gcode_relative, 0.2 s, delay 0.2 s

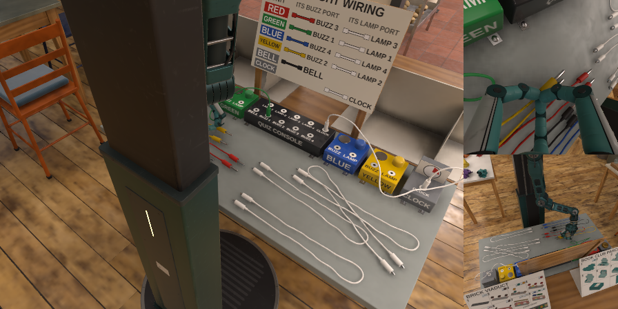R 264 163 27, -1 -52 -86, -87 -41 26, 0, tips 0 -10 137, 5 3 133, -8 5 137. Base. Camera -417 -411 781, 57 43 -70, 60 -80 1

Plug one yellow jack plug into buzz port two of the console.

G91 G1 X7.9 Y-9.2 Z10.9 A2.7 B-4.8 C-6.2 S0.0
